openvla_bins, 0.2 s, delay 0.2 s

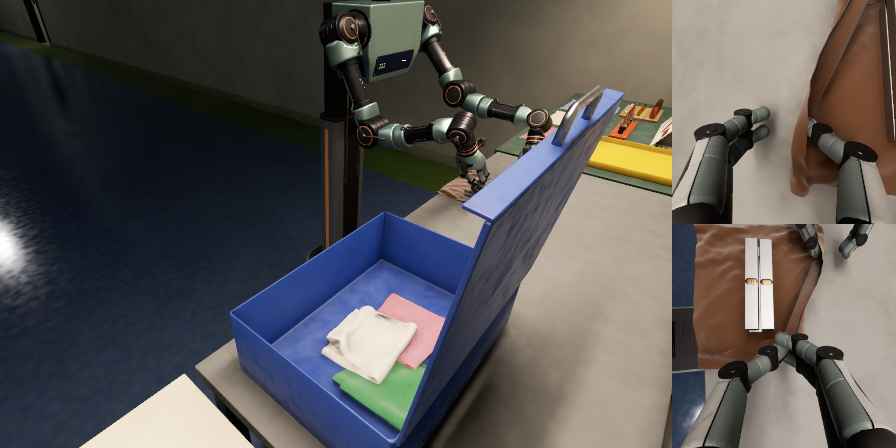R 450 -128 1259, 42 59 69, 71 26 -66, 0, tips 0 -4 145, 12 -2 145, -12 3 147. L 642 -116 1334, -20 98 1, -69 -15 71, 34, tips 0 28 146, 12 -23 147, -12 -24 147. Base. Camera 1458, 0 -84 -54

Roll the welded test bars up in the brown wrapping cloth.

128 128 128 128 128 128 0 128 128 128 128 128 128 128 128 128 126 127 129 128 128 128 34 128 125 128 128 131 128 128 131 128 128 128 128
